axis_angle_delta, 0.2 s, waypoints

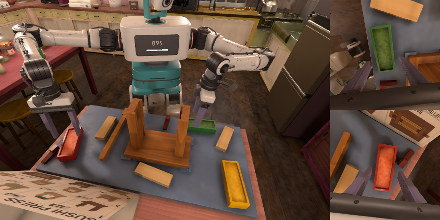R 452 -384 84, 14 0 -99, 5 -100 1, 74. L 412 147 84, -4 -14 -99, 97 -24 0, 82. Base. Camera 906 -54 582, -74 9 -67, 11 99 2

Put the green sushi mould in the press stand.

right position: 0.0 0.0 0.0
left position: 0.0 0.0 -0.3
base: 0.0 0.0 0.0
